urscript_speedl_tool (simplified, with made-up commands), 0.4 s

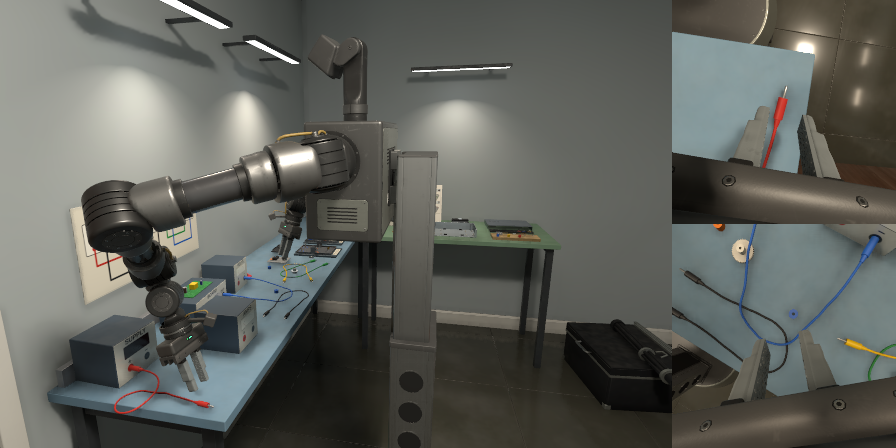R -213 468 1517, -29 94 -18, -51 1 86, 30. L -328 561 826, 30 95 -10, -31 0 -95, 30. Base. Camera 630, 0 22 97, 100 1 0

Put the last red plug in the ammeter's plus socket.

right: speedl(in_tool([0.000, 0.000, 0.000, 0.00, 0.00, 0.00]), a=5)
right: rq_move(185)
left: speedl(in_tool([-0.024, -0.003, 0.082, -0.03, -0.06, 0.12]), a=5)
left: rq_move(193)
set_base([0.000, 0.000, 0.000])
